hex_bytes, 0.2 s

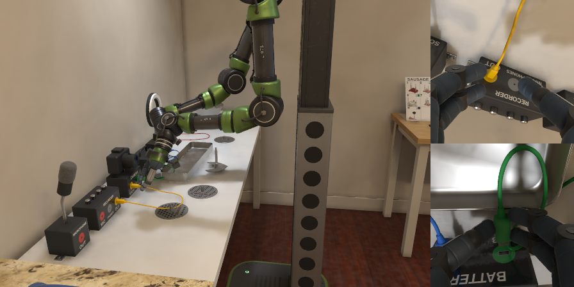R -261 594 1520, -14 99 0, -17 -3 -99, 11, tips 0 -14 145, 12 14 146, -12 14 146. L -272 538 1180, -52 85 3, 13 12 -98, 31, tips 0 24 145, 12 -24 146, -12 -24 147. Base. Camera 653, -1 32 95, 100 3 0

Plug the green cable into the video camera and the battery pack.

79E7EE8497E8810802FFD8008277E68007E77F38007E77F3800800800800800800C0C800800800800800800800800800800800800
